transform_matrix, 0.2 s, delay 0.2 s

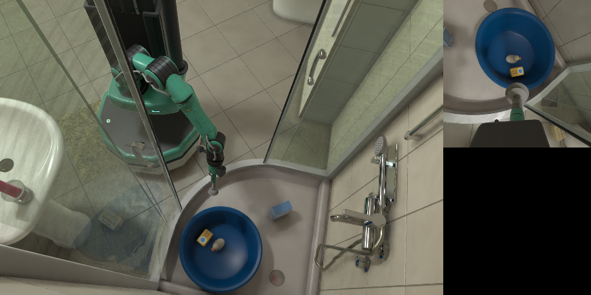R 450 402 438, 44 1 -90, 73 -59 35, 40. Camera 851 455 1834, -40 -3 -92, -12 99 2
matrix: 0.523 0.731 0.438 0.450 0.809 -0.588 0.015 0.402 0.269 0.347 -0.899 0.438; gripper: 0.040

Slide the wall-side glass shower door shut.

matrix: 0.523 0.731 0.438 0.449 0.809 -0.588 0.015 0.402 0.269 0.347 -0.899 0.476
